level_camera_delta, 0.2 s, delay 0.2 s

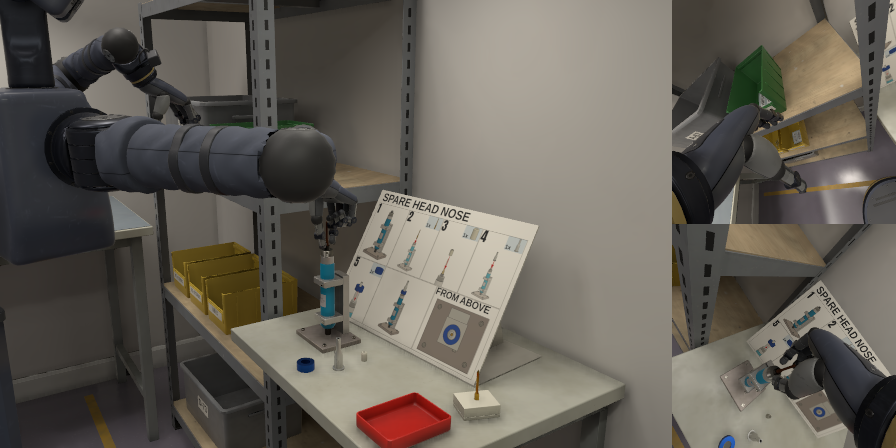R -19 322 1149, 0 100 0, 50 0 86, 11, tips 15 29 125, 15 65 126, 7 44 74, -10 40 66, -21 39 59. L -361 144 1372, 0 100 0, -71 0 -71, 96, tips 15 12 123, 21 -106 124, 4 -106 125, -13 -107 122, -28 -104 102. Base. Camera 532, 0 25 97, 100 1 0

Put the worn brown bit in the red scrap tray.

R499500499500500500492t500505500i501493500m500500500r500500499l500500500 L500500500 B500500500
